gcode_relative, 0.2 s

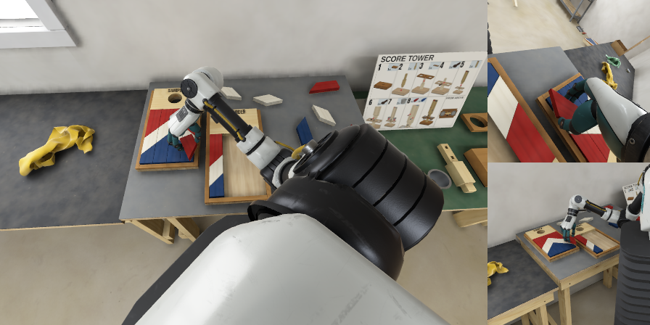R 448 -239 71, 0 0 -100, 34 94 0, 40, tips 16 19 124, 23 73 126, 6 73 125, -10 43 56, -22 42 51. Base. Head -48 60. Camera 37 -54 667, 33 -37 -87, -74 -67 0

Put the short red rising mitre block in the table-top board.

G91 G1 X0.3 Y0.1 Z-0.2 A0.0 B0.0 C0.0 S24.7
M100 (base) 12.8 15.8 -6.6
